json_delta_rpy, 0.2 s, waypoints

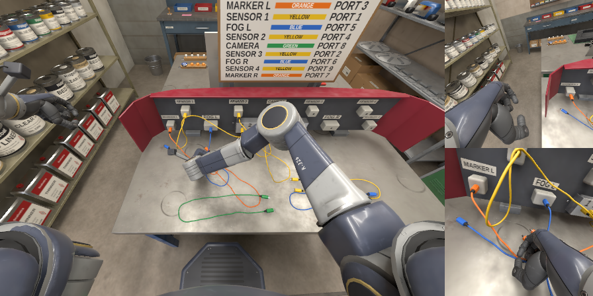R 514 135 797, 14 35 -93, 93 -37 1, 0, tips 18 38 107, 19 54 108, 7 43 74, -10 40 66, -21 39 60. L 472 447 1104, 19 -33 -93, -87 -50 0, 15, tips 18 -26 106, 17 -69 107, 6 -44 74, -10 -41 66, -22 -40 59. Base. Head 0 52. Camera 107 2 1435, 61 0 -79, 0 -100 0

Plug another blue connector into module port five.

{"right": {"position": {"x": -8.5, "y": -2.1, "z": 19.4}, "rotation": {"roll": 0.1, "pitch": 0.1, "yaw": -0.5}, "thumb": {"thumb_x": 3.3, "thumb_y": 20.1, "thumb_z": -14.4}, "index": {"index_x": 4.4, "index_y": -19.3, "index_z": -13.9}, "middle": {"middle_x": 0.0, "middle_y": 0.0, "middle_z": -4.3}, "ring": {"ring_x": 0.0, "ring_y": 0.0, "ring_z": -4.3}, "little": {"little_x": 0.9, "little_y": 1.1, "little_z": -4.3}}, "left": {"position": {"x": 1.1, "y": 0.2, "z": -0.6}, "rotation": {"roll": -0.2, "pitch": 0.1, "yaw": 0.6}, "thumb": {"thumb_x": -0.1, "thumb_y": 0.0, "thumb_z": 0.0}, "index": {"index_x": -0.1, "index_y": -0.7, "index_z": 0.1}, "middle": {"middle_x": 0.1, "middle_y": -0.3, "middle_z": -0.8}, "ring": {"ring_x": -0.1, "ring_y": -0.1, "ring_z": -0.6}, "little": {"little_x": 0.4, "little_y": 0.0, "little_z": -0.2}}, "base": {"forward": 0.8, "left": 0.1, "turn_left": 0.0}, "head": {"pan": -0.2, "tilt": 0.0}}
